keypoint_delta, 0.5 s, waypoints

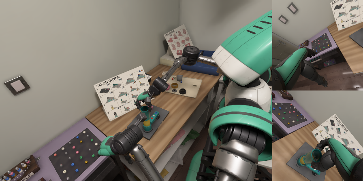R -36 597 610, 0 100 0, -85 0 52, 44, tips 15 17 124, 24 76 125, 6 76 125, -10 43 55, -22 42 51. L -150 521 294, 0 100 0, 85 0 -52, 96, tips 15 12 123, 21 -106 124, 4 -106 125, -13 -107 122, -28 -104 102. Base. Camera 799, -9 59 80, 99 15 0

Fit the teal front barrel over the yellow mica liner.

R500544501488500506513500490t501515498i499493499m500493498r500500500l500500500 L500500500 B500500500
